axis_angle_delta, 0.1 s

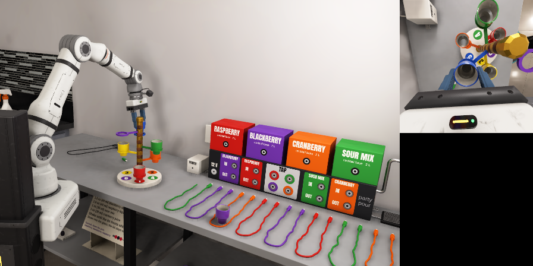R 532 -308 1114, -8 -15 -99, -88 47 0, 52. Base. Camera -1110 -522 1518, 97 -5 -26, -4 -100 5

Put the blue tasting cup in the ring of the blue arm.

position: 0.1 0.1 -1.3; rotation: -0.97 -0.09 0.21 0.1; gripper: 4.2
base: 0.0 0.0 0.0
